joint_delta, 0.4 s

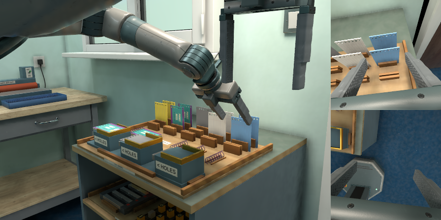R joints 120 46 -107 114 -69 87 -115, 529 -234 289, 0 0 -100, 0 -100 0, 128. L joints 97 10 -115 87 49 -62 96, 800 -7 125, 70 0 -71, 0 -100 0, 86. Torso joints 709. Base. Camera 42 -500 360, 67 71 -23, 72 -69 -3

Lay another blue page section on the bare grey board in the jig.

L476490497450494526480500 B500500500
